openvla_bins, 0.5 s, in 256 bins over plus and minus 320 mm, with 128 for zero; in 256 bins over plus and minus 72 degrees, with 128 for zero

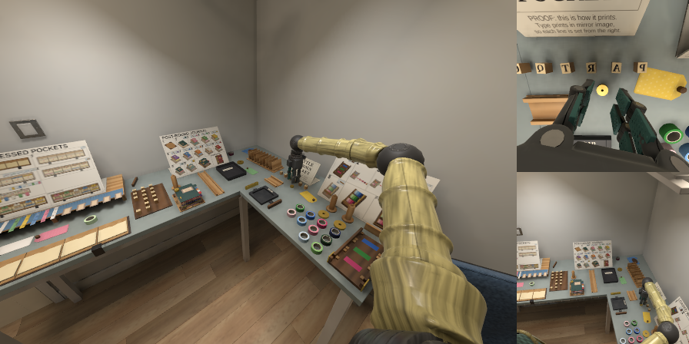R 215 39 1062, 0 86 51, 33 48 -81, 40. Base. Head -29 30. Camera 633, 0 -87 -50

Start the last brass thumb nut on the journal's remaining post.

127 138 134 128 103 112 91 128 128 128 128 128
